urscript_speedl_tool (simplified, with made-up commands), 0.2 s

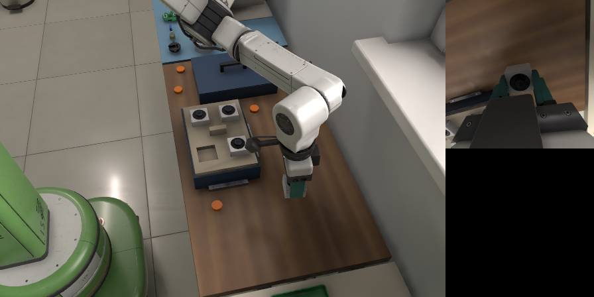R 145 739 484, 9 100 0, 6 -1 -100, 45. Base. Camera 832, -2 78 62, 100 2 0

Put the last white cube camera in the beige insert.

speedl(in_tool([-0.177, -0.115, -0.078, 0.01, -0.03, -0.11]), a=5)
rq_move(160)
set_base([0.000, 0.000, 0.00])
